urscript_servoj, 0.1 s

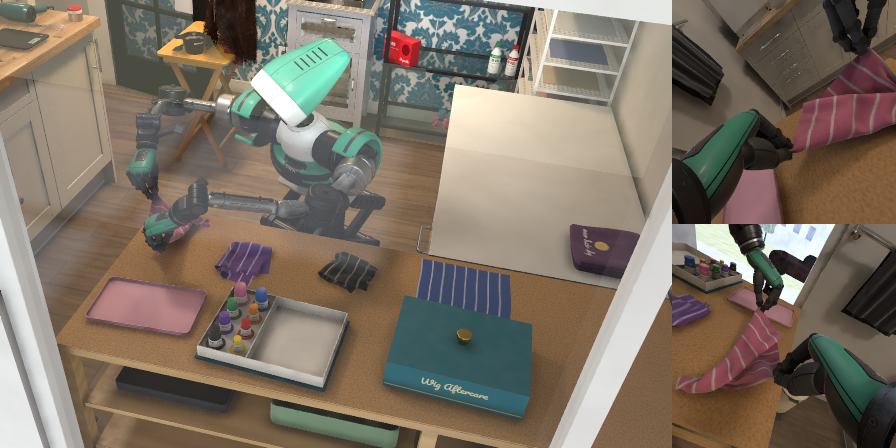R joints 104 73 -68 116 92 -56 23, 571 -186 898, 5 29 -95, 90 40 17, 0, tips 16 42 125, 24 49 125, 8 47 126, -10 43 56, -22 42 51. L joints 113 19 -78 60 102 -64 -20, 698 -7 880, -1 -9 -100, -51 86 -7, 0, tips 14 -43 125, 23 -50 126, 4 -45 124, -10 -43 56, -22 -41 51. Torso joints 88. Base. Camera 1556 1143 1993, -67 -46 -59, -60 79 7
servoj([1.8116, 1.2729, -1.1882, 2.0166, 1.6025, -0.9812, 0.4029]) # right
rq_move(255) # right
set_thumb([0.016, 0.042, 0.125]) # right
set_index([0.024, 0.049, 0.125]) # right
set_middle([0.008, 0.047, 0.126]) # right
set_ring([-0.010, 0.043, 0.056]) # right
set_little([-0.022, 0.042, 0.051]) # right
servoj([1.9753, 0.3395, -1.3598, 1.0419, 1.7810, -1.1250, -0.3551]) # left
rq_move(255) # left
set_thumb([0.014, -0.043, 0.125]) # left
set_index([0.023, -0.050, 0.126]) # left
set_middle([0.004, -0.045, 0.124]) # left
set_ring([-0.010, -0.043, 0.056]) # left
set_little([-0.022, -0.041, 0.051]) # left
set_torso([0.088])
set_base([0.000, 0.000, 0.0000])

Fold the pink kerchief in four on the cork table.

servoj([1.8458, 1.2601, -1.1734, 2.0137, 1.5890, -1.0047, 0.4440]) # right
set_thumb([0.017, 0.063, 0.116]) # right
set_index([0.021, 0.039, 0.121]) # right
set_middle([0.004, 0.037, 0.120]) # right
set_ring([-0.011, 0.043, 0.056]) # right
set_little([-0.021, 0.042, 0.051]) # right
servoj([1.9950, 0.3562, -1.3336, 1.0529, 1.7859, -1.1294, -0.3161]) # left
set_thumb([0.017, -0.066, 0.116]) # left
set_index([0.020, -0.038, 0.121]) # left
set_middle([0.005, -0.038, 0.120]) # left
set_little([-0.021, -0.041, 0.051]) # left
set_base([0.000, 0.000, 0.0006])
